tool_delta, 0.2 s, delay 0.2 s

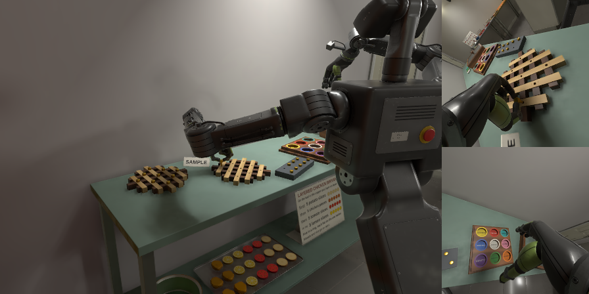R 476 156 1262, 0 100 1, -22 -1 98, 96, tips 15 -12 123, 21 106 124, 4 106 125, -13 107 122, -28 104 102. L 3 444 1126, 3 100 9, -99 4 -12, 2, tips 17 -34 106, 18 -57 109, 6 -46 62, -10 -44 55, -22 -42 50. Base. Camera 484, 0 32 95, 100 0 0

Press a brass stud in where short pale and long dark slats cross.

R500500500500500500500t500500500 L500500500500496500498t502482490i505519486m500501501r500501501l500500500 B500500500
